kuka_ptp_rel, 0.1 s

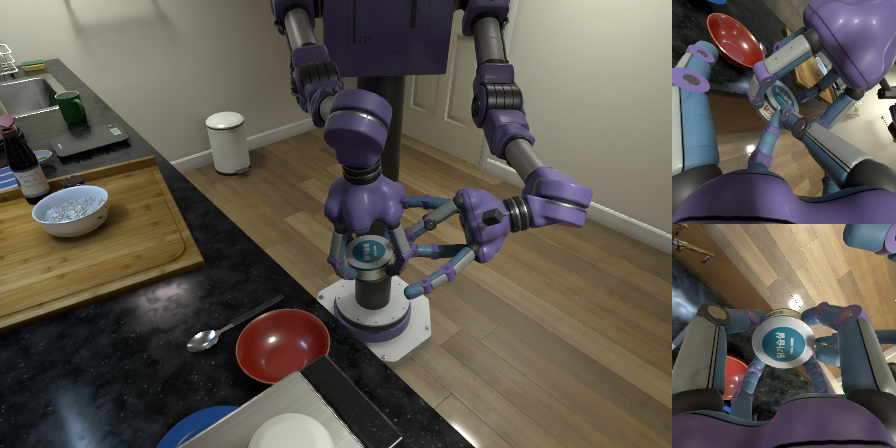R joints 63 -11 42 58 -144 24, 739 -99 121, -11 9 -99, 72 69 -1, 77, tips 0 -47 179, 46 -1 179, -1 50 179, -50 1 179. L joints 52 -4 41 106 -109 132, 743 -40 149, -3 -96 -29, 6 -29 95, 0, tips 0 5 182, 116 0 177, 0 -10 183, -116 0 177. Camera 1368 -166 644, -81 1 -58, 3 100 -2

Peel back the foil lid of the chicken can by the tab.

R: GRIP(61.9)
L: PTP_REL {A1 -0.01, A2 -0.25, A3 0.52, A4 -0.65, A5 -0.04, A6 0.60}
